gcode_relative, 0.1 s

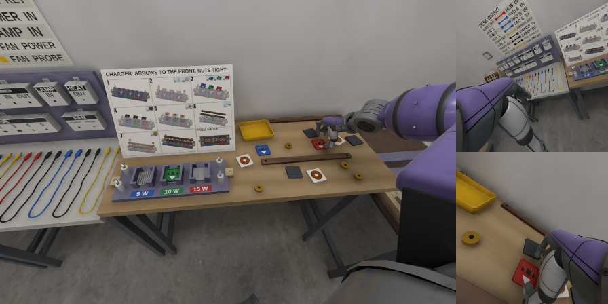R 363 -602 25, 0 0 -100, 88 -47 0, 34, tips 15 13 109, 15 81 111, 6 44 74, -10 40 66. L 240 360 377, 0 0 -100, -100 0 0, 96, tips 15 12 123, 21 -106 124, 4 -106 125, -13 -107 122. Base. Head -32 49. Camera 148 -41 503, 56 -35 -75, -53 -85 0

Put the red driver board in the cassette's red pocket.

T1 G91 G1 X0.1 Y-0.2 Z-6.1
